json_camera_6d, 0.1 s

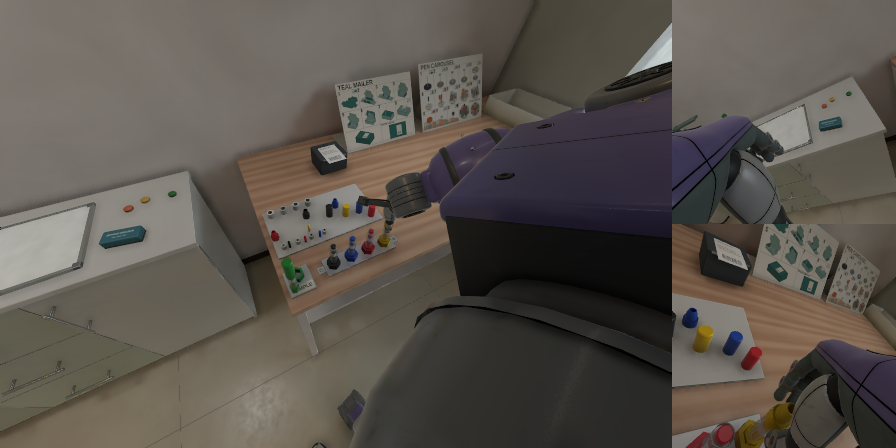R 149 -5 630, 1 65 76, 28 -73 62, 31, tips 15 23 124, 23 70 126, 6 70 125, -10 41 61. L -469 72 113, 0 64 77, 71 54 -45, 96, tips 15 12 123, 21 -106 124, 4 -106 125, -13 -107 122. Base. Head -45 50. Camera 578, 0 -64 -77
{"right": {"position": [0.149, -0.005, 0.630], "rotation": [-0.959, -0.212, 0.189, 0.284, -0.733, 0.619], "gripper": 0.031, "thumb": [0.015, 0.023, 0.124], "index": [0.023, 0.070, 0.126], "middle": [0.006, 0.070, 0.125], "ring": [-0.010, 0.041, 0.061]}, "left": {"position": [-0.469, 0.072, 0.113], "rotation": [0.707, -0.543, 0.453, 0.707, 0.543, -0.453], "gripper": 0.096, "thumb": [0.015, 0.012, 0.123], "index": [0.021, -0.106, 0.124], "middle": [0.004, -0.106, 0.125], "ring": [-0.013, -0.107, 0.122]}, "base": [0.000, 0.000, 0.000], "head": [-0.785, 0.873]}

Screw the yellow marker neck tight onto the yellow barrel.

{"right": {"position": [0.149, -0.006, 0.629], "rotation": [-0.985, 0.133, -0.112, -0.174, -0.752, 0.636], "gripper": 0.030, "thumb": [0.015, 0.024, 0.124], "index": [0.023, 0.070, 0.126], "middle": [0.006, 0.069, 0.125], "ring": [-0.010, 0.040, 0.066]}, "left": {"position": [-0.468, 0.072, 0.113], "rotation": [0.707, -0.543, 0.453, 0.707, 0.543, -0.453], "gripper": 0.096, "thumb": [0.015, 0.012, 0.123], "index": [0.021, -0.106, 0.124], "middle": [0.004, -0.106, 0.125], "ring": [-0.013, -0.107, 0.122]}, "base": [0.000, 0.000, 0.000], "head": [-0.785, 0.873]}
